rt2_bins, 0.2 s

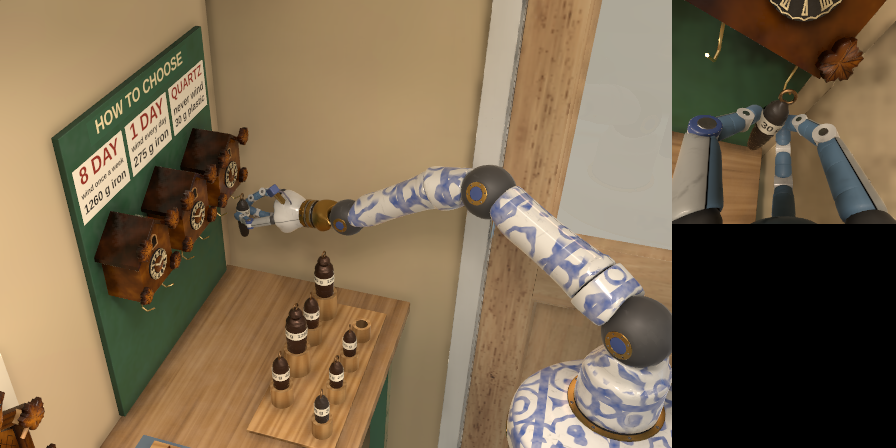R 850 -288 219, 96 -19 -22, -19 -98 1, 15, tips 0 -35 146, 6 2 147, -6 2 147. Base. Camera 257 977 1161, 24 -78 -58, -95 -30 0

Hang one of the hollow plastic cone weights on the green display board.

0 135 128 124 128 128 128 234 128 128 128 128 128 128 128 128 128 128 128 128
